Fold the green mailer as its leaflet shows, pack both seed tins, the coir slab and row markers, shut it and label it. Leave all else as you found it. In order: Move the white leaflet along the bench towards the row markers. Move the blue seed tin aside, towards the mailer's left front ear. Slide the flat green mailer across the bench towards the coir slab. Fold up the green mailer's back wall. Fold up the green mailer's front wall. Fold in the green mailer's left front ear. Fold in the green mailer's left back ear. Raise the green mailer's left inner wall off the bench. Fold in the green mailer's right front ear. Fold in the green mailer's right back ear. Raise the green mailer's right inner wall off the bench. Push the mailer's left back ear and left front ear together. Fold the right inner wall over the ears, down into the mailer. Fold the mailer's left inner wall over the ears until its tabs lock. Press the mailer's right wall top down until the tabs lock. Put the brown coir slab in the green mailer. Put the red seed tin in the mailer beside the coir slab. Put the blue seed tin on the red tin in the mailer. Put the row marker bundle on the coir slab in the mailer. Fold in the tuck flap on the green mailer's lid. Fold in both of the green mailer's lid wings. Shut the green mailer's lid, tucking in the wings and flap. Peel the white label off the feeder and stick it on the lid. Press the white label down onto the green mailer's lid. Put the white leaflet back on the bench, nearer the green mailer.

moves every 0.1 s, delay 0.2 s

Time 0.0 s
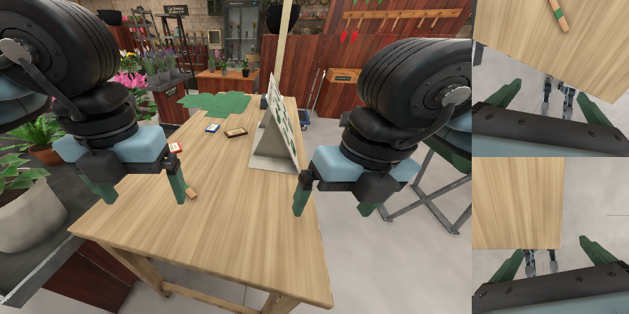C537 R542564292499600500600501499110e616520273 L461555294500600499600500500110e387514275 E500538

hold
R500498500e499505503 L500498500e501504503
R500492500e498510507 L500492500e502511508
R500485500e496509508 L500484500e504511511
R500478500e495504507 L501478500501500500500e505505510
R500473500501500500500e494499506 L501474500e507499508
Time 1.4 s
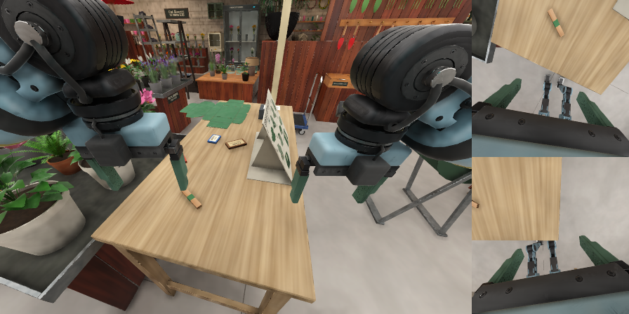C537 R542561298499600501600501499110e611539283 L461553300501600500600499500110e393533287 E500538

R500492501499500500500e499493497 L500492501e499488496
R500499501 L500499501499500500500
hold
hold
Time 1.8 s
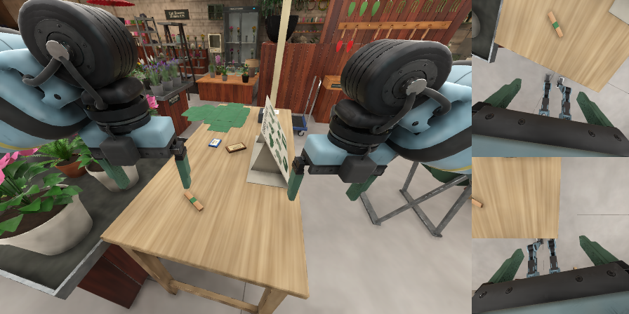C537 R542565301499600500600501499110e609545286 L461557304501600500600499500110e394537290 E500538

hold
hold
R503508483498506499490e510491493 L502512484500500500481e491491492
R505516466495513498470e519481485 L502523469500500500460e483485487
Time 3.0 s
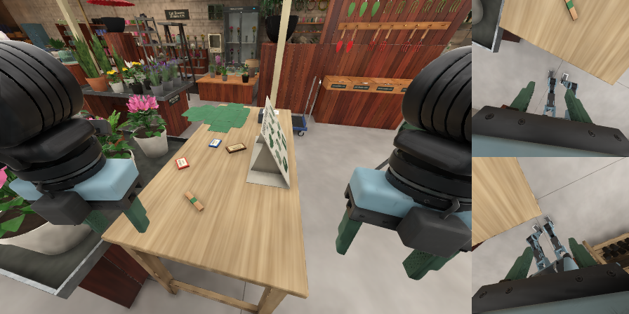C537 R549562271502599483590492458070e622528274 L452563286500600500600500500060e379531278 E500538

hold
R500499500500500500500
hold
hold
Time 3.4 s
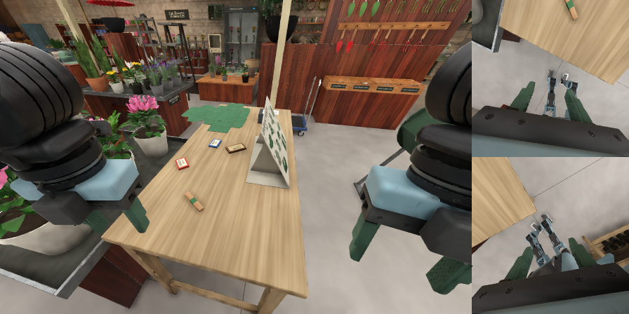C537 R550560269501598481589490455070e623526271 L452563286500600499600500500060e379531277 E500538

L500500500 B500499501
B500496503
B500491506
B501486510
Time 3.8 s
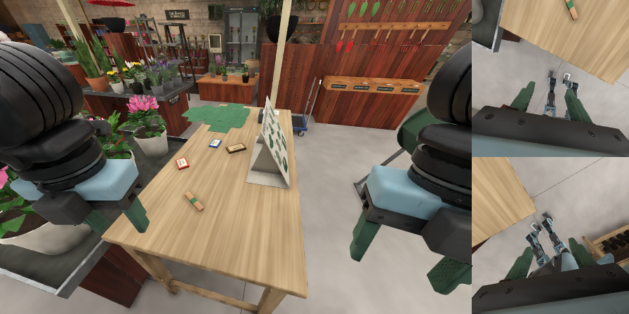C537 R550560269501598481589490455070e623526271 L452563286500600499600500500060e379531277 E500538

B501481513
B501478516
B501474518
B501471521
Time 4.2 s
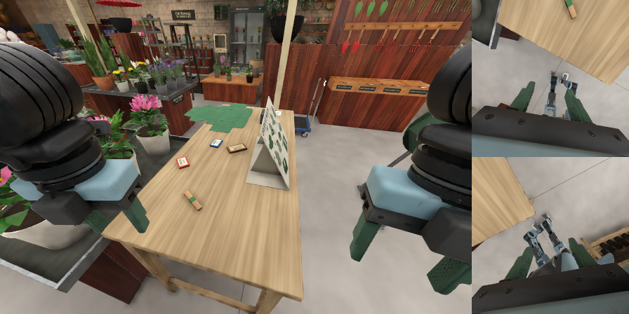C537 R550560269501598481589490455070e622526270 L452563286500600499600500500060e378531278 E500538

B501468523
B502466524
B502465525
B502465526
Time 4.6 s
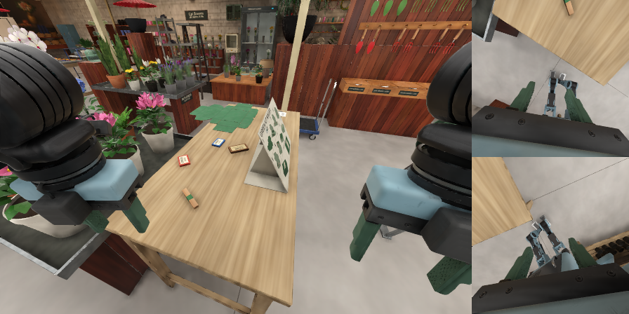C537 R550560269501598481589490455070e622526270 L452563286500600500600500500060e378531278 E500538

B502464526
B501464526
B501465525
R500500500 B502466524
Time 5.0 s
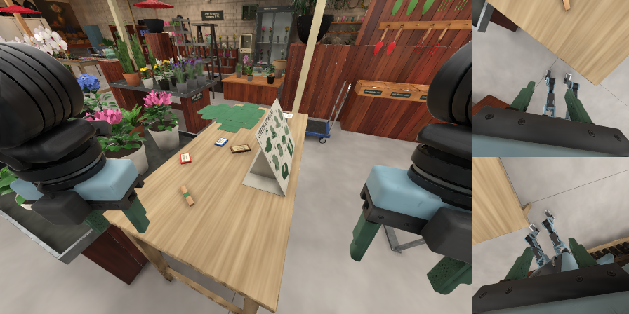C537 R550560269501598481589490455070e622526270 L452563286500600500600500500060e378531278 E500538

B502468523
B501471521
B501474518
B501478516
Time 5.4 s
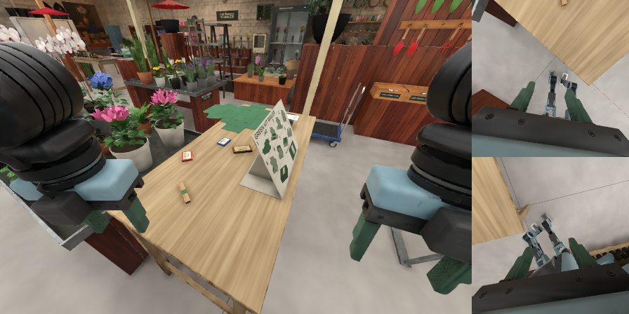C537 R550560269501598481589490455070e622526270 L452563286500600499600500500060e378531278 E500538

B501482513
B500486510
B500491507
B500496504
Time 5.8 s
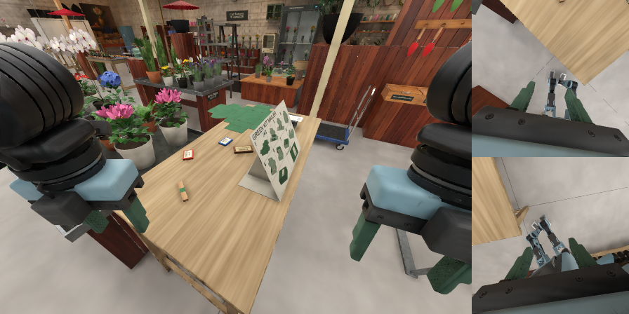C537 R550560269501598481589490455070e622526271 L452563286500600500600500500060e378531278 E500538

B500498502
B500495505
B501490511
B502486517
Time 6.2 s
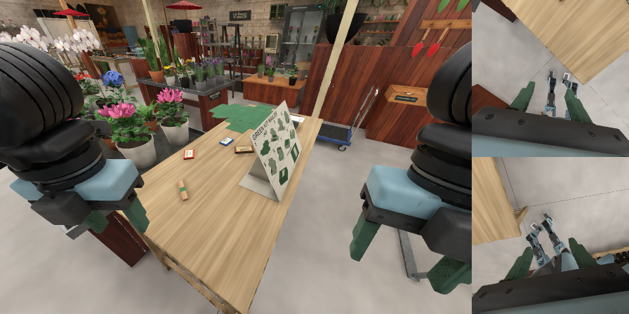C537 R550560269501598481589490455070e623526271 L452563286500600499600500500060e379531277 E500538

B502481521
B502477526
B502474530
B503471534
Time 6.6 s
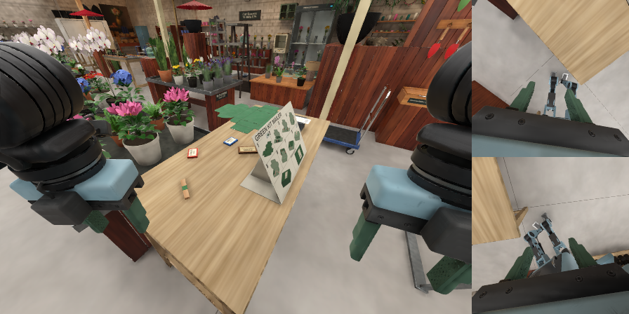C537 R550560269501598481589490455070e623526270 L452563286500600499600500500060e379531278 E500538

B503468537
B504466540
B504465541
B504464542
